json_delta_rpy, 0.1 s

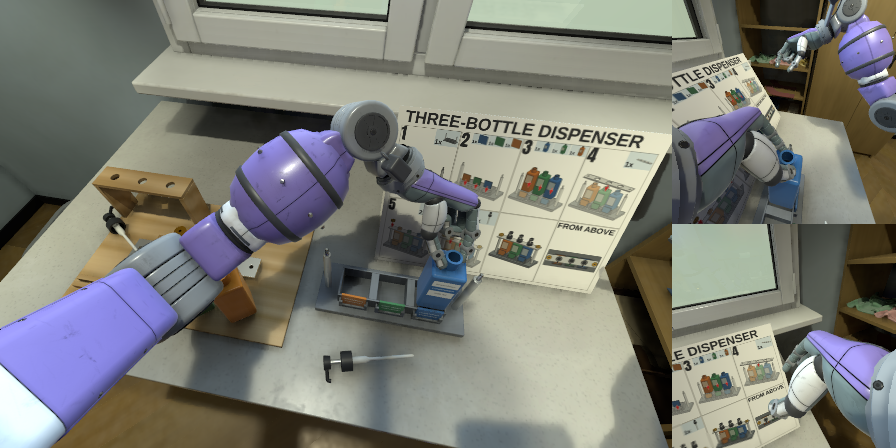R 408 -449 243, 45 45 -78, 71 -70 0, 31, tips 15 15 124, 15 78 125, 6 43 74, -10 40 66. L 379 -153 182, -55 -20 -81, -35 94 1, 9, tips 15 -30 124, 16 -62 126, 7 -45 63, -10 -43 56. Base. Head 3 54. Camera 148 4 572, 58 3 -81, 5 -100 0

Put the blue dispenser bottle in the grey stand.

{"left": {"position": {"x": -0.2, "y": -0.1, "z": -6.3}, "grip": 0.00}}
